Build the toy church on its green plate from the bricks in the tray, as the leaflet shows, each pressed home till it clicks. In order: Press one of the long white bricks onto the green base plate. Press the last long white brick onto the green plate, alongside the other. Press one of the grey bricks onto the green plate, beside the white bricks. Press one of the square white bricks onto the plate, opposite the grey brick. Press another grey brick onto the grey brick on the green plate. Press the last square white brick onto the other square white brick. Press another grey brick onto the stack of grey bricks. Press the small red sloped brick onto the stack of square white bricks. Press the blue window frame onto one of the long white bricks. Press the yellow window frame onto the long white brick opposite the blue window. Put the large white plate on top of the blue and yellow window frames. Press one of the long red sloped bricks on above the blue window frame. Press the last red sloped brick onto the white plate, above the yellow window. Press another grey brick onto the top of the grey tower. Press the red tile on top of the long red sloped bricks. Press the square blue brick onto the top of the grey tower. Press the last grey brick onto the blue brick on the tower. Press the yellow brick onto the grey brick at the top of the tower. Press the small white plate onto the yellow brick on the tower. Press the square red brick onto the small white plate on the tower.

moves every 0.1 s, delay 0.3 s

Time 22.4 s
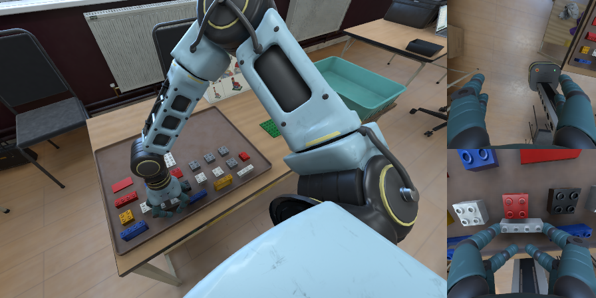C549 R460628307505599490590500544058t519463631i519537631m481512626r481489626e504515328 L377556237500600500572500569112t519566631i519434631m481434631r481566631e393528167 E456550

R501486500t500502500i500496500m500510501r500490501
R501485500t500501500i500497500m500507501r500493501
R501484499i500498500m500505500r500495500
R501485500t500501500i500498500m500504500r500496500
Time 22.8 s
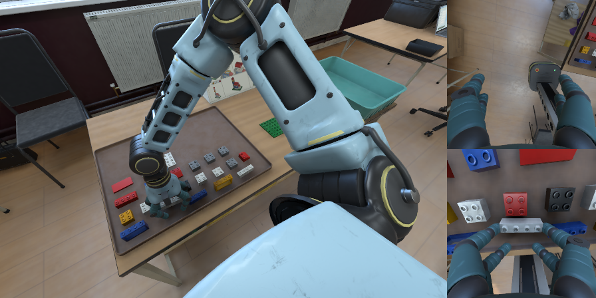C549 R460625307505599490590500544059t519462631i519538631m481527630r481473630e506513328 L377556237500600500572500569112t519566631i519434631m481434631r481566631e393528167 E456550

R501489500t500501500i500499500m500503500r500497500
hold
Rt500504500i500494500m500497500r500503500
Rt500506499i500490499m500493499r500507499
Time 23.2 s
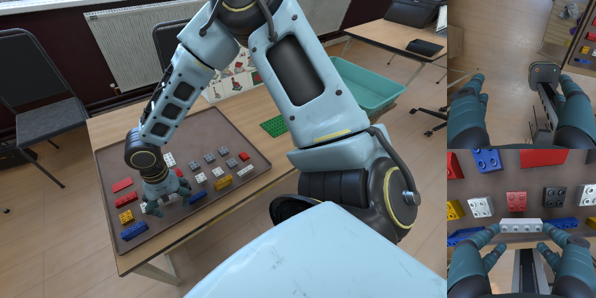C549 R460620307505599490590500544061t519461631i519538631m481535631r481466631e509511328 L377556237500600500572500569112t519566631i519434631m481434631r481566631e393528167 E456550

Rt500507500i500489499m500492499r500508499
Rt500508500i500489499m500493500r500507500
R502497502t500505500i500492499m500499500r500501500
R503493507t500504500i500494500m500503501r500497501e506496500
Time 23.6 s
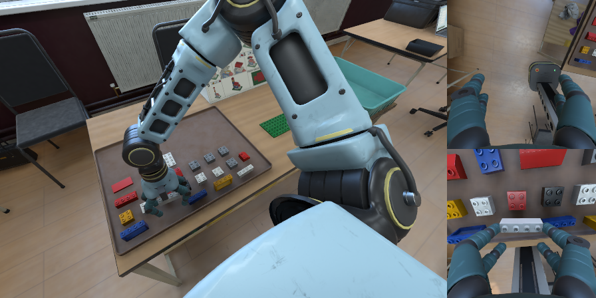C549 R460619307505599490590500544059t519462631i519538631m481532631r481468630e510510328 L377556237500600500572500569112t519566631i519434631m481434631r481566631e393528167 E456550

R504492518t500503500
R506495531i500495500m500504501r500496501
R508499545t500502500i500495500m500503500r500497500
R509502555501500500500i500496500m500503500r500497500e525517521
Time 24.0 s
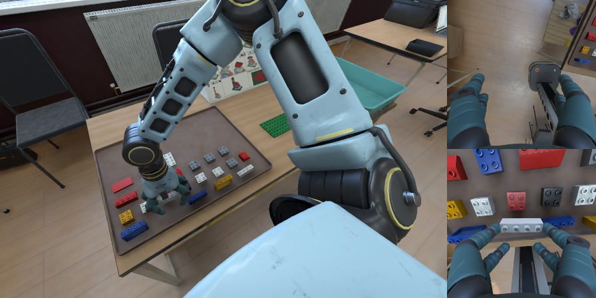C549 R460618307505599490590500545059t519462631i519538631m481529631r481471630e510510328 L377556237500600500572500569112t519566631i519434631m481434631r481566631e393528167 E456550

R510503560e527522523
R511504562e530529525
R511504562e531534524
R511504563501500501500m500501500r500499500e530539522
